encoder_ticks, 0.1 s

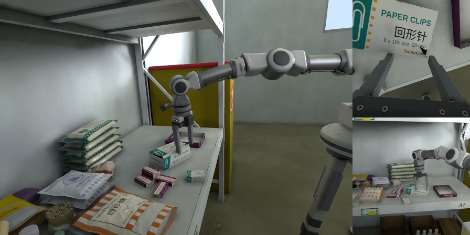R joints -12 81 27 25 -36 80 -133, 686 175 570, 1 -14 -99, -38 -92 13, 69. Torso joints 19. Camera 481 860 876, 31 -91 -26, -95 -31 -6
1913,2973,2360,2332,1644,2954,536,69,19

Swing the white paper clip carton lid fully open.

1906,2980,2358,2315,1645,2978,528,71,19
